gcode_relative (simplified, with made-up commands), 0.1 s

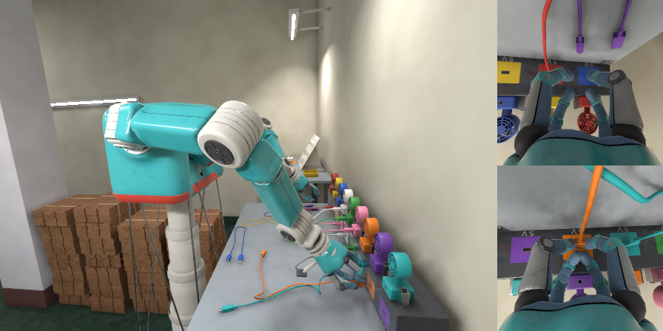R 588 -219 52, 69 13 -71, 41 73 54, 10, tips 0 -16 121, 17 0 121, 0 7 116, -5 0 116. L 499 367 73, 68 19 -71, -67 55 -50, 29, tips 0 22 123, 21 0 123, 0 -21 123, -21 0 123. Base. Camera 466 -827 465, -22 96 -19, 97 22 -5

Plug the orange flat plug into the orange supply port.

T1 G91 G1 X1.0 Y0.0 Z-0.1 A0.0 B0.0 C0.0 S0.3
T2 G91 G1 X0.0 Y0.0 Z0.0 A0.0 B0.0 C0.0 S29.4
